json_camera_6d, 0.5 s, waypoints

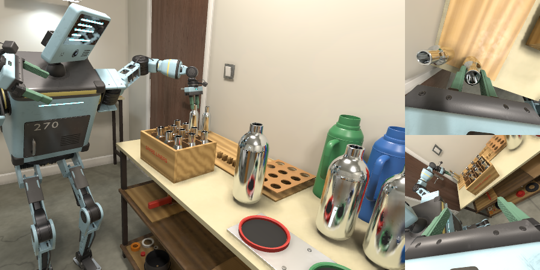R -475 -147 798, 54 29 79, 39 74 -54, 110. L -47 -172 1619, 7 98 18, -70 18 -69, 31. Base. Camera 542, 8 -95 -32
{"right": {"position": [-0.475, -0.147, 0.798], "rotation": [0.741, -0.605, -0.292, 0.393, 0.743, -0.542], "gripper": 0.110}, "left": {"position": [-0.047, -0.172, 1.619], "rotation": [0.711, 0.076, -0.699, -0.700, 0.177, -0.692], "gripper": 0.031}, "base": [0.000, 0.000, 0.000]}

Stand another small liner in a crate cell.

{"right": {"position": [-0.476, -0.146, 0.798], "rotation": [0.741, -0.605, -0.292, 0.393, 0.743, -0.542], "gripper": 0.110}, "left": {"position": [-0.080, -0.242, 1.497], "rotation": [0.464, 0.114, -0.878, -0.885, 0.086, -0.457], "gripper": 0.020}, "base": [0.000, 0.000, 0.000]}
